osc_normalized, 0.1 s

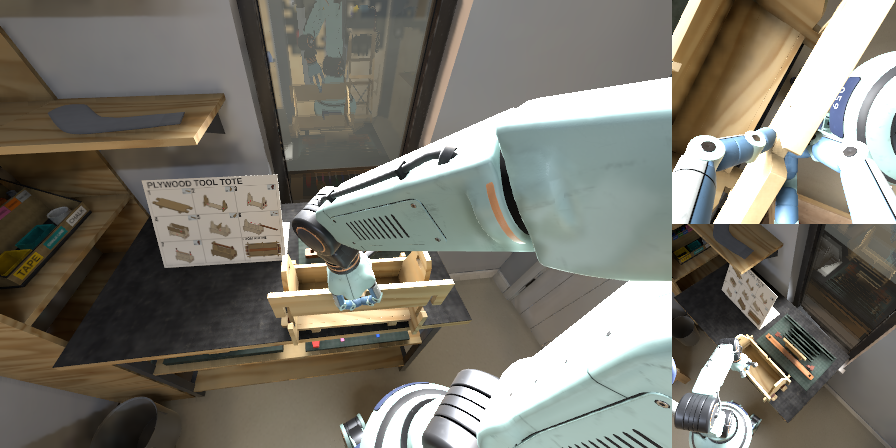R 248 44 220, -8 -25 -96, -96 27 0, 5, tips 0 -15 145, 5 7 142, -5 6 142. Base. Camera 46 181 696, 65 -25 -72, -37 -93 0

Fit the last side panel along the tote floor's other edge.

[0.001, 0.002, -0.010, 0.000, 0.000, 0.000, 0.72, 0.000, 0.000, 0.000, 0.000, 0.000, 0.000, 0.000, 0.000, 0.000, 0.000, 0.000, 0.000]
